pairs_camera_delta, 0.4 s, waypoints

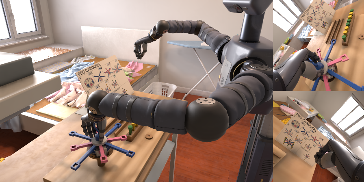R 16 -204 1269, -13 88 45, -93 -27 26, 0, tips 14 39 123, 21 48 125, 4 50 125, -12 51 122, -28 53 109. L -140 170 801, 0 91 41, 43 37 -82, 21, tips 16 -29 124, 21 -66 125, 4 -66 125, -12 -61 122, -28 -63 109. Base. Camera 1486, 0 -91 -41

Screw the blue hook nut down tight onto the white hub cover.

R: position x=+0 y=+0 z=+1 rotation rx=+0.0 ry=+0.0 rz=+0.0 thumb thumb_x=+1 thumb_y=+4 thumb_z=-1 index index_x=+0 index_y=+2 index_z=+0 middle middle_x=+0 middle_y=+0 middle_z=+0 ring ring_x=+0 ring_y=+1 ring_z=+0 little little_x=+0 little_y=+0 little_z=+0 | L: position x=-2 y=+2 z=-1 rotation rx=+0.3 ry=+41.0 rz=+18.7 grip=-15 thumb thumb_x=-2 thumb_y=-11 thumb_z=-3 index index_x=+0 index_y=+6 index_z=-2 middle middle_x=+0 middle_y=+4 middle_z=-1 ring ring_x=+0 ring_y=+0 ring_z=+0 little little_x=+0 little_y=+0 little_z=+0 | base forward=+0 left=+0 turn_left=+0.0
